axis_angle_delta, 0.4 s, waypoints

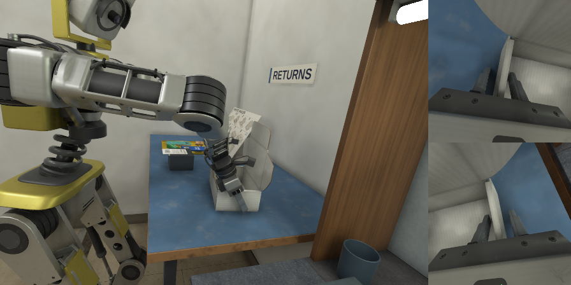R 503 42 809, 50 5 -86, 9 -100 0, 40. L 485 262 804, 49 4 -87, 8 -100 0, 40. Base. Camera 359 -588 1174, 5 97 -25, 99 -2 10

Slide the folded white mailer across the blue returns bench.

right position: 0.0 -0.1 1.3; rotation: -0.57 0.13 -0.81 0.1
left position: -0.1 0.1 1.9; rotation: 0.11 -0.97 -0.20 0.1
base: 0.0 0.0 0.0
